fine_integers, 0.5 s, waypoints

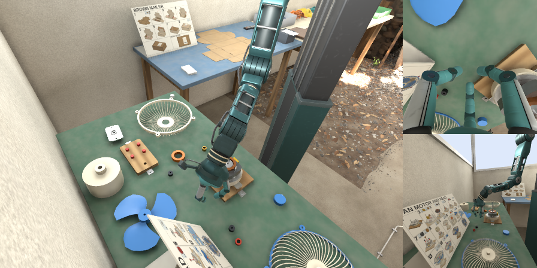R 204 381 832, 3 4 -100, -53 -85 -4, 34, tips 0 -26 153, 21 12 152, -22 12 153. Base. Camera 210 777 1479, 6 -72 -69, -99 -13 5
20379,38146,83171,-29798,8535,-220,3364,0,-2571,15282,2147,1239,15223,-2154,1243,15273,0,0,0

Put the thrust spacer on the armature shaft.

20408,38254,83156,-29813,8540,-195,3397,0,-2579,15282,2200,1243,15229,-2179,1223,15269,5600,706,2588
